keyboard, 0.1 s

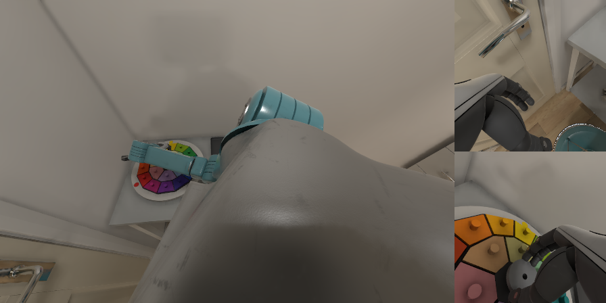R -299 603 429, 0 100 1, 11 -1 99, 47, tips 15 9 124, 24 70 126, 7 72 125. L -297 500 -98, 44 88 18, 90 -44 -5, 60, tips 15 -9 124, 21 -84 125, 4 -84 125. Base. Head -73 52. Camera 672, 0 78 62, 100 0 0

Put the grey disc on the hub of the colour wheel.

R> f5 x15
